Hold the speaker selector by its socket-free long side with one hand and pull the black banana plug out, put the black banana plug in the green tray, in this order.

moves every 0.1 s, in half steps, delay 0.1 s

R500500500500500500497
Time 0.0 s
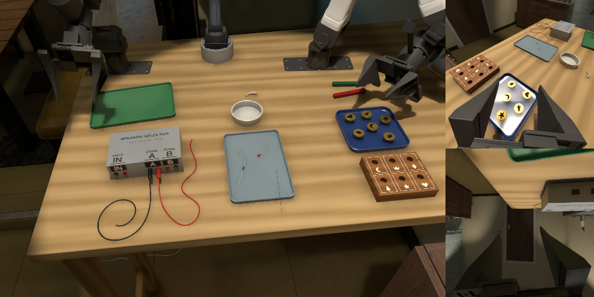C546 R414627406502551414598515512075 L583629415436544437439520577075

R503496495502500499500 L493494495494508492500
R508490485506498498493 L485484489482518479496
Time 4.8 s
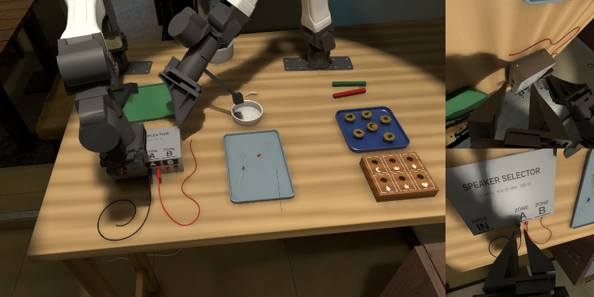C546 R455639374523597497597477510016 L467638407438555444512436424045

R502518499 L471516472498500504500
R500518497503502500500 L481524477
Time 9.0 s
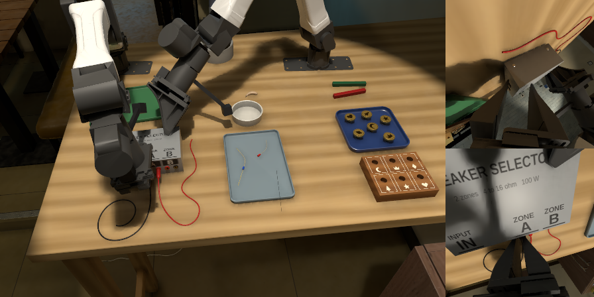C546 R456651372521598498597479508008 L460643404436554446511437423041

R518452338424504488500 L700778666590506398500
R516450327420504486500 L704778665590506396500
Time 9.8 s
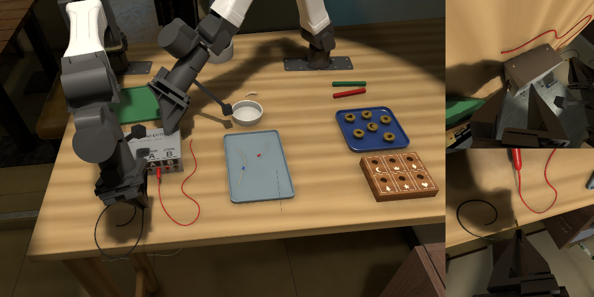C546 R458643348527588462596477515008 L460643405436555447508437423041

R497488518507500502500 L642716610564500428500
R493484526510500502500 L612668571547496444500
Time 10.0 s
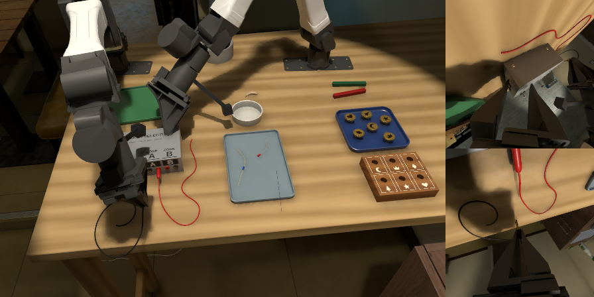C546 R459643349527589464596477514008 L460642404436555447509436424041

R496484529510500502500 L580622545533494462500
R498486520 L572614542530494464500
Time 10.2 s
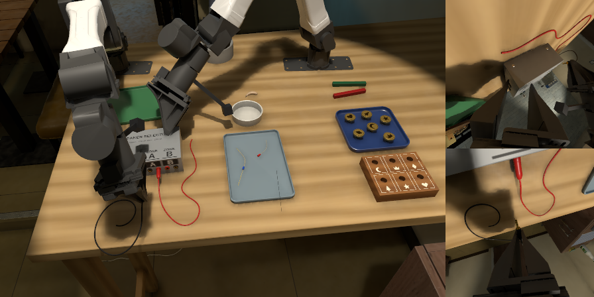C546 R458642352526591467596477514008 L460641403436554445510435425040

L570618546
hold
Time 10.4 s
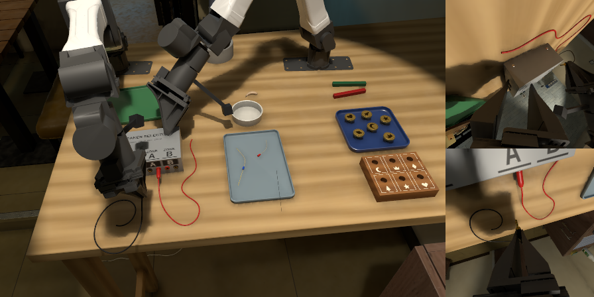C546 R458642353525592469597478513008 L460641402436553444511434425040

L570620546533496465497
R503490503 L570618546533496465496
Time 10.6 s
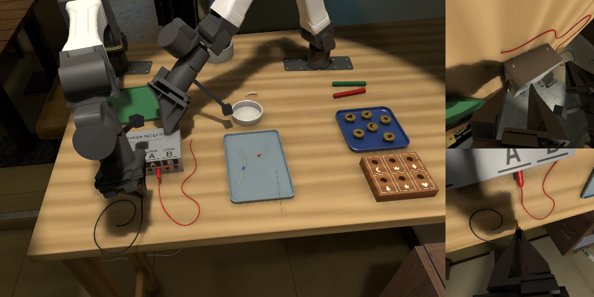C546 R458642353525592469597478513008 L460641402436553444511434425040

hold
L570622543532496463497
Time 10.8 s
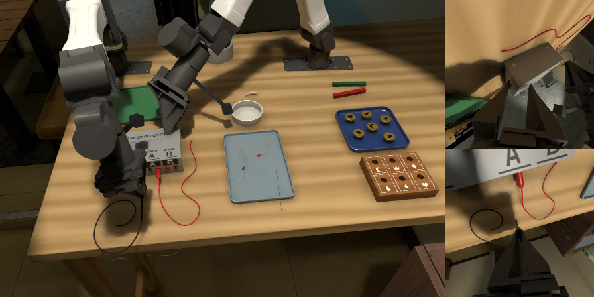C546 R458641354525592469597478513008 L460641403436553445511435425037

hold
hold
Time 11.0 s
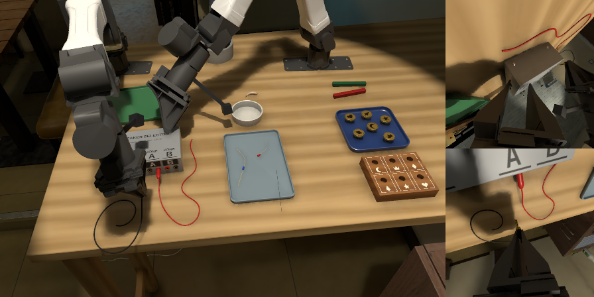C546 R458641354525592469597478513008 L460641403436553444511434425035

R500474518502500506500 L549586524523496475517
R495456541506500510500 L535548510515496487500
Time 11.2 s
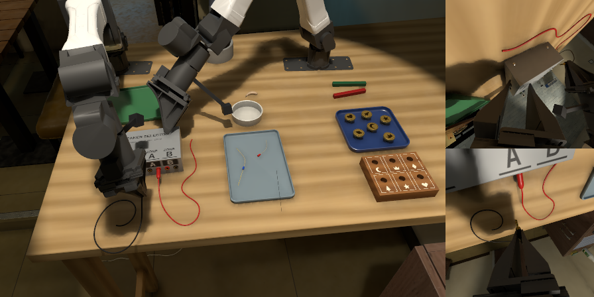C546 R457641354525592470597478513008 L460640403436553444511434425039

R485436563506498510500 L527508511507498496500
R473434583508498509500 L531470524503498503500
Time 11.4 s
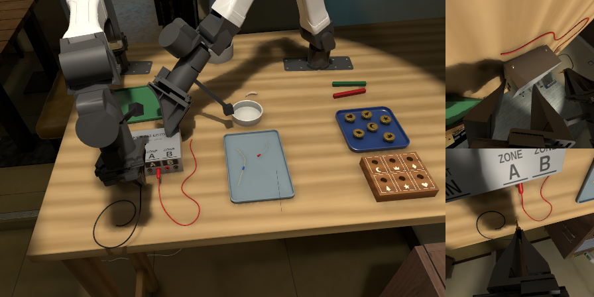C546 R457636359521593472597482513008 L462640402437553443512434426052

R466444599511500509500 L552438534
R465460608511500507500 L581422537500500500500
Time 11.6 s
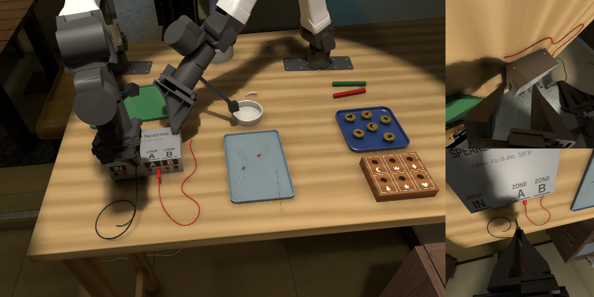C546 R454629367519595474598484513008 L465638404437553443512435425052

R467480619512498508500 L601432533499502496500
R470496629512498508500 L618454519497502490500
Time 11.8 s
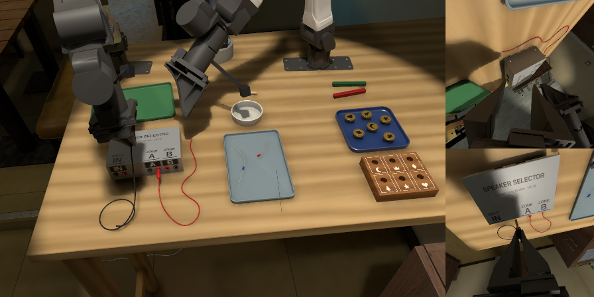C546 R450626378517596477598486513008 L474629408437553443512434426052

R468508629511498509500 L632480504494502484500
R465510623508498509500 L629498498493504480500
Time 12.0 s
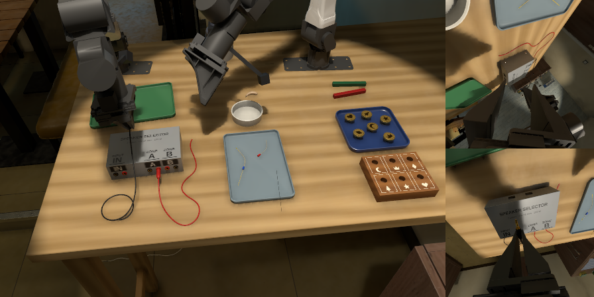C546 R447627390514597481598488513008 L486624409438553442510432427052

R467518616506498510500 L605510498495504481500
R470528614506498510500 L577510498497504487500
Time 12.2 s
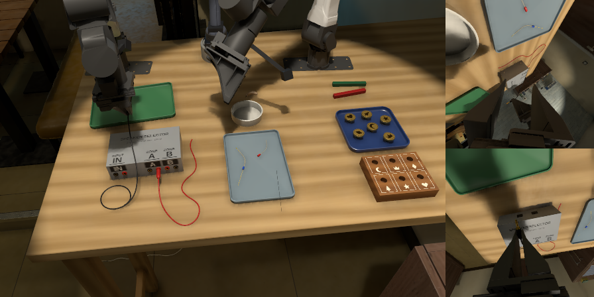C546 R444628402511598484599491513008 L498624408442556441504430429052

R470540614508498509500 L541508499498504494500
R469544609506498508500 L517504499
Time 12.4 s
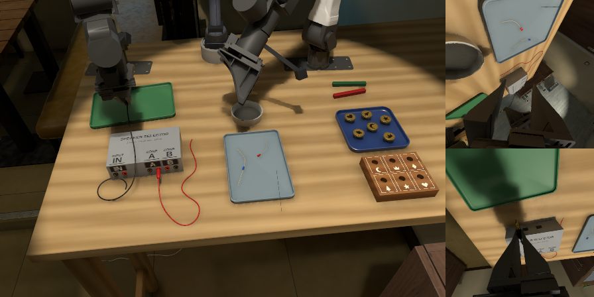C546 R441632414508599487599494514008 L505625408443558441501429430052

R472540597504500507500 L504502502
R478534579502500506500 L503500500
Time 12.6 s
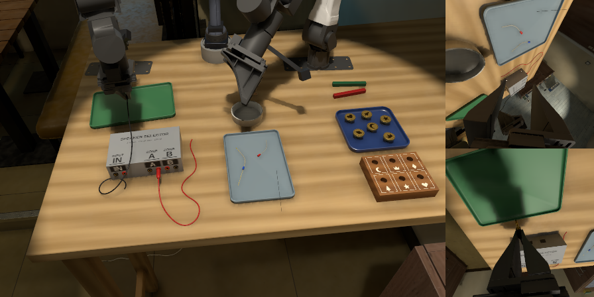C546 R438637425505599489599496515008 L506626408443558442500429430052

R482528559501500504500 L503500500500500500500
R485528547504500505500
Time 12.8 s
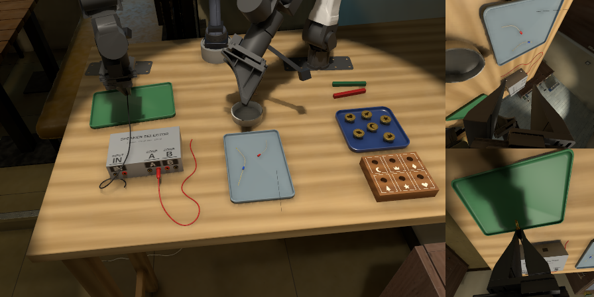C546 R436639432504599490599498515008 L506626408443558441500429430052

R488522536
R492516525
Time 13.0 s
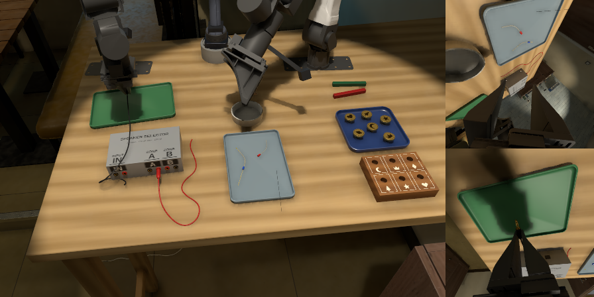C546 R434642436502600491599499515008 L506626408443558441500429430052

R496508514498500501500
hold
